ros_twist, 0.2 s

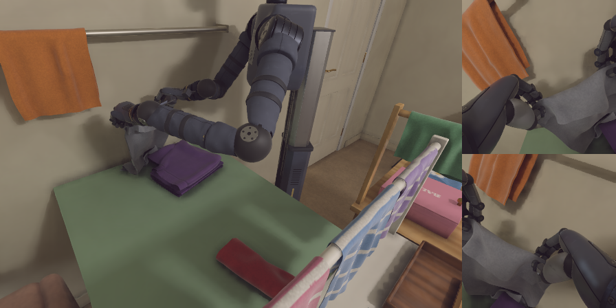R 486 44 1072, 56 -4 -83, 75 -39 53, 0, tips 18 44 121, 21 60 126, 3 59 125, -13 52 122, -28 54 109. L 563 178 1072, 31 -46 -83, -71 47 -53, 0, tips 16 -45 121, 22 -61 125, 4 -60 125, -12 -54 121, -28 -57 109. Base. Camera 237 974 1441, -4 -85 -53, -100 3 3

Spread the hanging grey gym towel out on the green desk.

right_twist: {linear: {x: 0.000, y: 0.003, z: 0.008}, angular: {x: -0.02, y: -0.02, z: 0.03}}
right_gripper: {position: 0.000}
right_thumb: {thumb_x: 0.000, thumb_y: 0.000, thumb_z: 0.000}
right_index: {index_x: 0.000, index_y: 0.000, index_z: 0.000}
right_middle: {middle_x: 0.000, middle_y: 0.000, middle_z: 0.000}
right_ring: {ring_x: 0.000, ring_y: 0.000, ring_z: 0.000}
right_little: {little_x: 0.000, little_y: 0.000, little_z: 0.000}
left_twist: {linear: {x: 0.000, y: 0.001, z: 0.003}, angular: {x: -0.02, y: 0.01, z: 0.02}}
left_gripper: {position: 0.000}
left_thumb: {thumb_x: 0.000, thumb_y: 0.000, thumb_z: 0.000}
left_index: {index_x: 0.000, index_y: 0.000, index_z: 0.000}
left_middle: {middle_x: 0.000, middle_y: 0.000, middle_z: 0.000}
left_ring: {ring_x: 0.000, ring_y: 0.000, ring_z: 0.000}
left_little: {little_x: 0.000, little_y: 0.000, little_z: 0.000}
cmd_vel: {linear: {x: 0.000, y: 0.000}, angular: {z: 0.00}}
